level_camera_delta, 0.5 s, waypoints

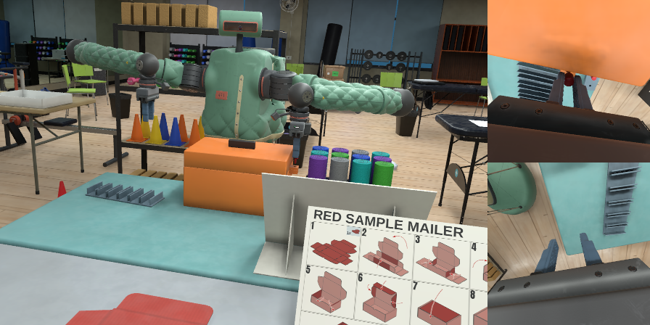R -370 314 1713, 0 100 0, -22 0 -98, 40. L 205 380 1490, 0 100 0, 22 0 98, 16. Camera 586, 1 27 96, 100 -5 0

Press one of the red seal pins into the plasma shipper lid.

R500500500500498500500 L500510500500500500484
